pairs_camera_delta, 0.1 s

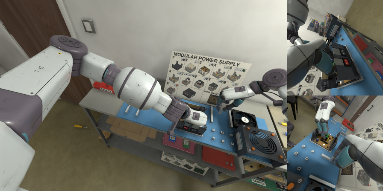R 439 70 692, -1 67 75, -95 -25 21, 0, tips 22 45 153, 24 75 155, 9 56 79. L 268 133 689, 17 19 97, -97 -14 20, 11, tips 21 -36 154, 23 -80 155, 9 -55 86. Base. Head 14 48. Camera 1517, 0 -67 -75

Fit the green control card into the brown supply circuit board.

R: position x=+0 y=+0 z=+0 thumb thumb_x=+1 thumb_y=+8 thumb_z=-2 index index_x=+1 index_y=-7 index_z=-2 middle middle_x=+0 middle_y=+0 middle_z=+0 | L: position x=+0 y=-1 z=-1 grip=-11 thumb thumb_x=+1 thumb_y=-5 thumb_z=-1 index index_x=+1 index_y=+5 index_z=-1 middle middle_x=+0 middle_y=+0 middle_z=+0 | base forward=+0 left=+0 turn_left=+0.0
